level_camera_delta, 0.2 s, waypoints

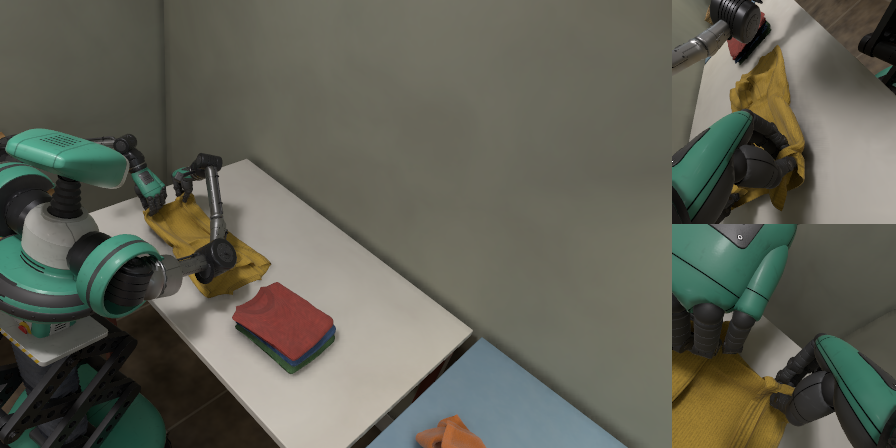R -326 1127 1461, -3 100 1, -78 -4 62, 3, tips 15 30 124, 21 47 125, 4 48 126, -13 48 121, -28 49 109. L -406 1124 1364, 2 100 10, -79 -4 61, 0, tips 18 -45 123, 20 -62 124, 5 -53 128, -13 -51 122, -27 -53 110. Base. Camera 1197, 11 61 78, 98 -18 0

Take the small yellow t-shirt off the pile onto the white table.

R475529523501500502497t506541480i497479488m501488493r500500500l500500500 L475530518497499496501t503465478i500517493m500518490r500500500l500500500 B500501500
